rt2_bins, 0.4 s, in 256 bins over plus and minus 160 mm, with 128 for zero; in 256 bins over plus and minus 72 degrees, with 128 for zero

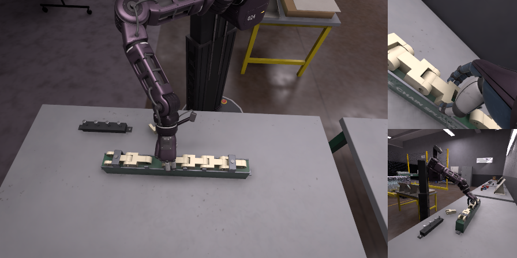R 349 -572 85, 1 1 -100, 77 -64 0, 39, tips 12 12 104, 20 63 105, 5 63 105, -8 36 47, -18 36 43. Base. Camera 596 -697 739, -39 34 -86, 62 79 3

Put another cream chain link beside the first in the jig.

0 128 128 128 128 128 128 86 128 123 128 128 135 128 128 135 128 128 126 132 128 127 130 128 128 128
